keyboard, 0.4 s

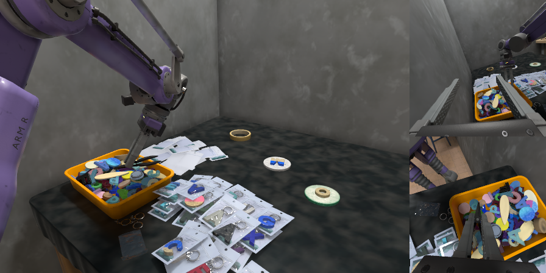R -218 332 649, -52 83 -22, -39 0 92, 13. L -465 128 583, 69 8 72, 69 21 -69, 80. Camera 451, -2 38 92, 100 4 0

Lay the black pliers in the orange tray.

R> a12 f9 w23 q16 x5
